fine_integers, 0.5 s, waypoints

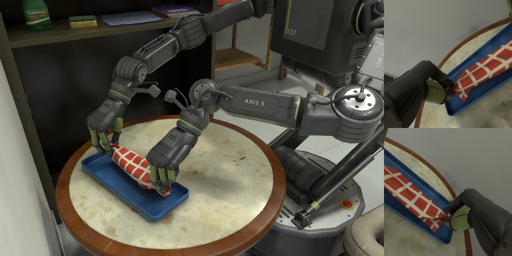R 700 -54 613, 9 3 -100, 90 42 9, 0, tips 16 36 125, 23 51 126, 6 50 126, -10 43 56, -22 41 51. L 631 143 617, 10 3 -99, -96 -24 -10, 0, tips 15 -33 125, 24 -48 125, 4 -49 126, -10 -43 56, -22 -42 51. Base. Camera 831 655 1087, -41 -76 -51, -88 48 -1
69972,-5448,61278,16650,25974,1138,0,1586,3611,12543,2346,5053,12581,603,5019,12574,-977,4279,5567,-2180,4150,5070,63094,14316,61656,-24098,18734,-884,47,1501,-3342,12542,2404,-4837,12510,412,-4940,12603,-1005,-4326,5572,-2194,-4164,5071,0,0,0

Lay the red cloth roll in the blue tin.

71663,-4860,58941,16597,25901,1242,0,1674,5799,11756,2095,3963,12166,538,4167,12115,-993,4230,5608,-2138,4131,5104,64790,14871,59422,-24021,18742,-944,0,1723,-5689,11704,2053,-3843,12105,488,-3969,12077,-1045,-4287,5568,-2147,-4145,5102,3,-8,2
